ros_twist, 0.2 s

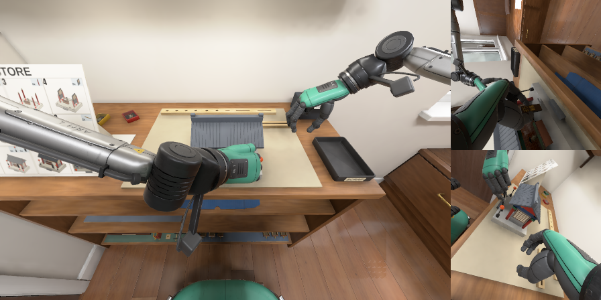R 549 -228 109, 1 2 -100, 17 99 2, 30, tips 15 24 124, 24 69 125, 6 70 125, -10 40 66, -22 39 59. L 426 -28 85, 72 7 -69, -2 100 8, 6, tips 15 -32 124, 15 -61 126, 7 -45 63, -10 -43 55, -22 -42 50. Base. Head 0 33. Camera 196 0 390, 68 0 -73, 0 -100 0

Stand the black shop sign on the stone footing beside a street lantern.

right_twist: {linear: {x: 0.000, y: 0.000, z: 0.000}, angular: {x: 0.00, y: 0.00, z: 0.00}}
right_gripper: {position: 0.030}
right_thumb: {thumb_x: 0.000, thumb_y: 0.000, thumb_z: 0.000}
right_index: {index_x: 0.000, index_y: 0.000, index_z: 0.000}
right_middle: {middle_x: 0.000, middle_y: 0.000, middle_z: 0.000}
right_ring: {ring_x: 0.000, ring_y: 0.000, ring_z: 0.000}
right_little: {little_x: 0.000, little_y: 0.000, little_z: 0.000}
left_twist: {linear: {x: 0.026, y: 0.005, z: -0.013}, angular: {x: 0.00, y: 0.00, z: 0.00}}
left_gripper: {position: 0.000}
left_thumb: {thumb_x: 0.000, thumb_y: 0.000, thumb_z: 0.000}
left_index: {index_x: 0.000, index_y: 0.000, index_z: 0.000}
left_middle: {middle_x: 0.000, middle_y: 0.000, middle_z: 0.000}
left_ring: {ring_x: 0.000, ring_y: 0.000, ring_z: 0.000}
left_little: {little_x: 0.000, little_y: 0.000, little_z: 0.000}
cmd_vel: {linear: {x: 0.000, y: 0.000}, angular: {z: 0.00}}
head: {pan: 0.00, tilt: 0.00}
